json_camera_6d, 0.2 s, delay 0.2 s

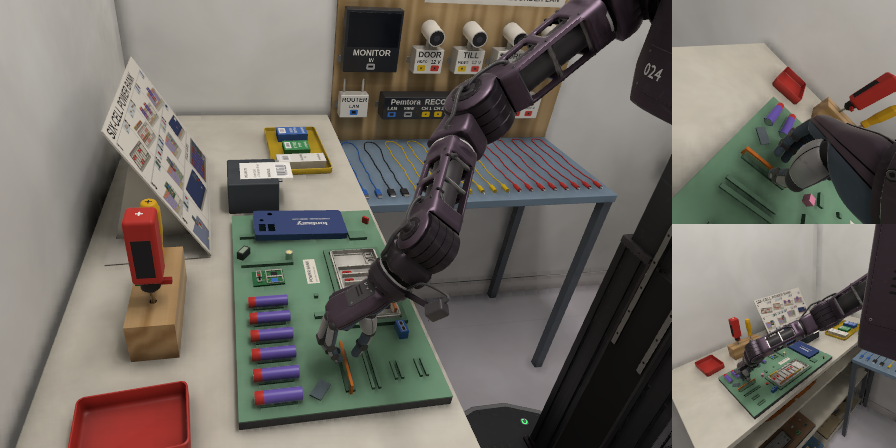R 15 182 717, -7 83 55, -98 5 -19, 14, tips 12 26 104, 20 52 105, 5 53 105, -8 34 55, -18 32 50. Base. Camera 603, 7 -83 -55
{"arm": {"position": [0.015, 0.182, 0.717], "rotation": [0.183, 0.552, -0.813, -0.981, 0.048, -0.189], "gripper": 0.014, "thumb": [0.012, 0.026, 0.104], "index": [0.020, 0.052, 0.105], "middle": [0.005, 0.053, 0.105], "ring": [-0.008, 0.034, 0.055], "little": [-0.018, 0.032, 0.050]}, "base": [0.000, 0.000, 0.000]}

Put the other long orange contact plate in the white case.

{"arm": {"position": [0.015, 0.187, 0.719], "rotation": [0.183, 0.554, -0.812, -0.981, 0.044, -0.191], "gripper": 0.014, "thumb": [0.012, 0.026, 0.105], "index": [0.020, 0.052, 0.105], "middle": [0.005, 0.053, 0.105], "ring": [-0.008, 0.034, 0.055], "little": [-0.018, 0.032, 0.050]}, "base": [0.000, 0.000, 0.000]}
